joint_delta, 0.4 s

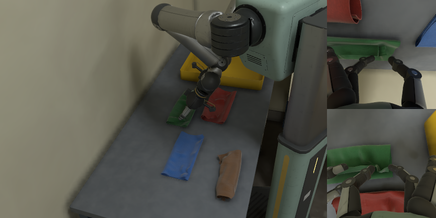R joints 83 11 -129 112 -38 -50 -119, 443 19 45, 47 24 -85, 44 -90 -1, 31, tips 0 -25 145, 23 101 130, 0 24 147, -23 102 130. L joints 86 -3 -145 125 -80 -46 166, 363 179 45, 47 24 -85, -44 90 1, 31, tips 0 25 145, 23 -103 129, 0 -23 146, -23 -103 129. Torso joints 821. Base. Camera -532 969 998, 63 -48 -61, -65 -76 -7

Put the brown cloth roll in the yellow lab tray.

R505507502503495513501501t500500500i500501499m500500500r500501499 L506515501510513497482501t500500500m500499500r500501500 B500500500
